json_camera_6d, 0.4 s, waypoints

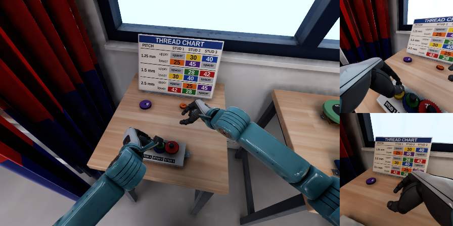R 52 16 611, -63 39 67, 22 -75 63, 16, tips 15 25 124, 15 68 126, 7 43 74. L -80 92 579, 43 17 89, 71 54 -45, 5, tips 15 -33 124, 16 -60 125, 7 -45 63. Base. Head -4 50. Camera 1331, 0 -64 -77
{"right": {"position": [0.052, 0.016, 0.611], "rotation": [-0.747, -0.541, -0.387, 0.216, -0.747, 0.629], "gripper": 0.016, "thumb": [0.015, 0.025, 0.124], "index": [0.015, 0.068, 0.126], "middle": [0.007, 0.043, 0.074]}, "left": {"position": [-0.080, 0.092, 0.579], "rotation": [0.553, -0.826, -0.109, 0.714, 0.538, -0.449], "gripper": 0.005, "thumb": [0.015, -0.033, 0.124], "index": [0.016, -0.060, 0.125], "middle": [0.007, -0.045, 0.063]}, "base": [0.000, 0.000, 0.000], "head": [-0.069, 0.872]}

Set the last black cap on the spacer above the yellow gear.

{"right": {"position": [0.052, 0.017, 0.611], "rotation": [-0.747, -0.541, -0.387, 0.216, -0.747, 0.628], "gripper": 0.016, "thumb": [0.015, 0.025, 0.124], "index": [0.016, 0.068, 0.126], "middle": [0.007, 0.044, 0.074]}, "left": {"position": [-0.080, 0.095, 0.582], "rotation": [0.551, -0.828, -0.107, 0.717, 0.535, -0.447], "gripper": 0.000, "thumb": [0.016, -0.042, 0.122], "index": [0.018, -0.052, 0.123], "middle": [0.007, -0.045, 0.063]}, "base": [0.000, 0.000, 0.000], "head": [-0.069, 0.872]}
